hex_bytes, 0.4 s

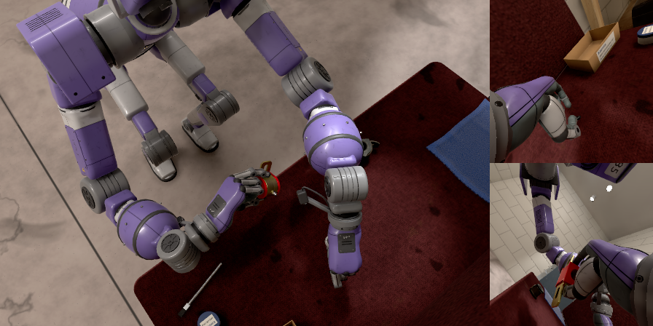R -11 843 375, 80 47 38, 21 -81 55, 24, tips 15 21 124, 16 75 126, 6 45 63, -10 43 56. L 138 947 227, -1 100 -2, -6 2 100, 10, tips 18 -29 106, 18 -64 108, 7 -44 74, -10 -40 66. Camera 986, -5 89 46, 100 6 0

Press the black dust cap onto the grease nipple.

7FF7FF7FE8007FF800E838008008008008008008008008008008008007F57D18227D47EE803E43800800800800800800800800800800800800
